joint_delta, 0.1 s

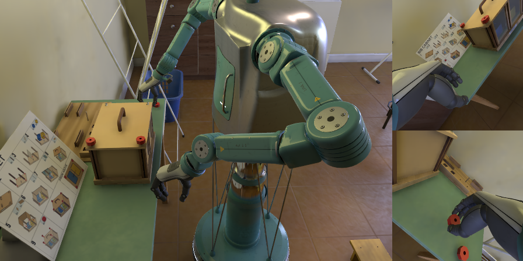R joints 23 80 -68 108 8 -29 85, 359 -416 805, -1 5 -100, 99 -10 -2, 24, tips 15 26 124, 24 65 125, 6 65 125. L joints 31 90 -60 132 42 -34 38, 351 320 934, 0 1 -100, -91 42 1, 34, tips 15 -22 124, 24 -71 125, 6 -71 126. Torso joints 370. Base. Camera 420 961 1597, -17 -80 -57, -98 21 -1

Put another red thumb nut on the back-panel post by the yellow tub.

R617487467484734538274485t501514496i499495499m500493497 L500500500500500500500499t500500500i500501500m500500500 B500500500
